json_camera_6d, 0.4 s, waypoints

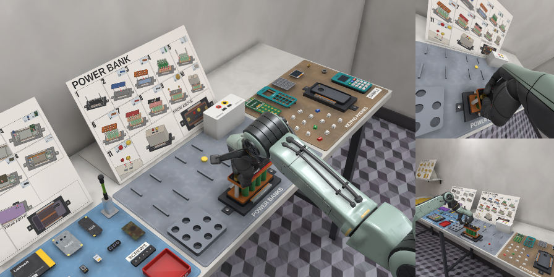R 76 96 1072, 2 77 64, -16 -63 76, 0, tips 17 43 129, 24 69 130, 8 54 76, -13 50 68. Base. Camera 1665, -3 -77 -64
{"arm": {"position": [0.076, 0.096, 1.072], "rotation": [-0.987, 0.119, -0.112, -0.162, -0.626, 0.763], "gripper": 0.000, "thumb": [0.017, 0.043, 0.129], "index": [0.024, 0.069, 0.130], "middle": [0.008, 0.054, 0.076], "ring": [-0.013, 0.050, 0.068]}, "base": [0.000, 0.000, 0.000]}

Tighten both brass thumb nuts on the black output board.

{"arm": {"position": [0.077, 0.098, 1.070], "rotation": [-0.949, -0.181, 0.259, 0.315, -0.611, 0.727], "gripper": 0.000, "thumb": [0.027, 0.066, 0.114], "index": [0.029, 0.048, 0.117], "middle": [0.008, 0.054, 0.076], "ring": [-0.013, 0.051, 0.068]}, "base": [0.000, 0.000, 0.000]}
